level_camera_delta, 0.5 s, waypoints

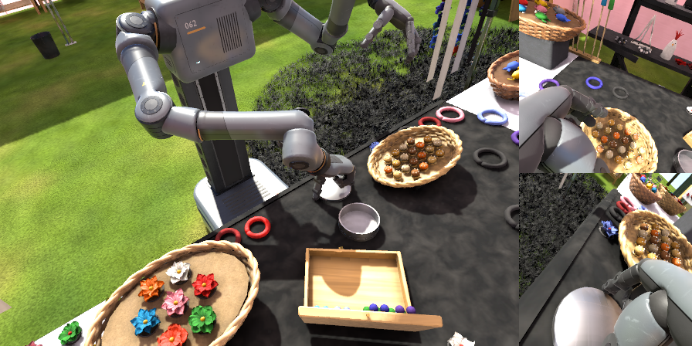R 116 650 608, 3 100 1, 89 -3 45, 70, tips 17 -14 122, 29 101 125, 6 43 75, -13 40 67. L 282 385 829, -41 65 -63, -90 -19 39, 96, tips 17 13 122, 29 -106 124, 6 -107 125, -18 -107 121. Camera 662, -9 68 72, 99 14 0

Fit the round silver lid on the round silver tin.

R499504499500500500497t500508502i501503499m500500500r500500500 L500500500
